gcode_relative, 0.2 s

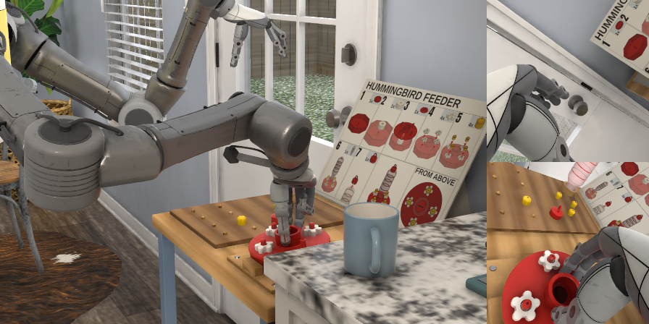R 614 -354 69, 0 1 -100, 51 86 1, 38, tips 14 23 134, 26 78 135, 7 77 134, -11 47 60. L 699 212 312, 18 26 -95, -98 3 -18, 104, tips 9 10 133, 25 -112 135, 6 -113 135, -11 -113 131. Base. Camera 279 -1519 508, 21 95 -25, 98 -22 -1

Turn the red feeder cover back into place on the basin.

T1 G91 G1 X-1.4 Y-0.1 Z0.3 A0.0 B0.0 C0.0 S23.5
T2 G91 G1 X-0.4 Y0.1 Z0.2
